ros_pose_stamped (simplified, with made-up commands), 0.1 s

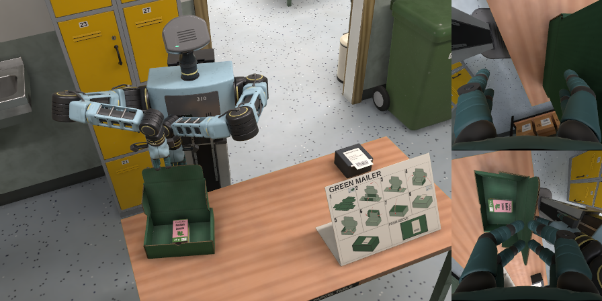R 315 -116 1138, -20 -1 -98, -97 -11 20, 4, tips 19 -11 129, 19 9 129, -19 9 129, -19 -10 129. L 216 -86 991, 9 0 -100, 100 -3 9, 112, tips 18 66 131, 19 -66 131, -19 -66 131, -19 66 131. Base. Camera 1525 137 2223, -76 -2 -65, 4 100 -8
right_pose: {position: {x: 0.3150, y: -0.1161, z: 1.1379}, orientation: {x: 0.741, y: -0.665, z: -0.071, w: 0.068}}
right_gripper: {position: 0.0043}
right_thumb: {thumb_x: 0.0186, thumb_y: -0.0113, thumb_z: 0.1294}
right_index: {index_x: 0.0186, index_y: 0.0092, index_z: 0.1293}
right_middle: {middle_x: -0.0186, middle_y: 0.0093, middle_z: 0.1293}
right_ring: {ring_x: -0.0186, ring_y: -0.0100, ring_z: 0.1290}
left_pose: {position: {x: 0.2158, y: -0.0865, z: 0.9915}, orientation: {x: 0.716, y: 0.697, z: 0.031, w: 0.029}}
left_gripper: {position: 0.1117}
left_thumb: {thumb_x: 0.0185, thumb_y: 0.0659, thumb_z: 0.1309}
left_index: {index_x: 0.0186, index_y: -0.0658, index_z: 0.1312}
left_middle: {middle_x: -0.0186, middle_y: -0.0658, middle_z: 0.1312}
left_ring: {ring_x: -0.0186, ring_y: 0.0658, ring_z: 0.1309}
base: {forward: 0.0000, left: 0.0000, turn_left: 0.000}

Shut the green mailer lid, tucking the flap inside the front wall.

right_pose: {position: {x: 0.2985, y: -0.1056, z: 1.1424}, orientation: {x: 0.701, y: -0.706, z: -0.076, w: 0.073}}
right_gripper: {position: 0.0035}
right_thumb: {thumb_x: 0.0186, thumb_y: -0.0103, thumb_z: 0.1314}
right_index: {index_x: 0.0186, index_y: 0.0082, index_z: 0.1313}
right_middle: {middle_x: -0.0186, middle_y: 0.0083, middle_z: 0.1313}
right_ring: {ring_x: -0.0186, ring_y: -0.0100, ring_z: 0.1310}
left_pose: {position: {x: 0.2158, y: -0.0863, z: 0.9918}, orientation: {x: 0.716, y: 0.697, z: 0.031, w: 0.030}}
left_index: {index_x: 0.0186, index_y: -0.0655, index_z: 0.1313}
left_ring: {ring_x: -0.0186, ring_y: 0.0657, ring_z: 0.1311}
base: {forward: 0.0000, left: -0.0001, turn_left: 0.000}
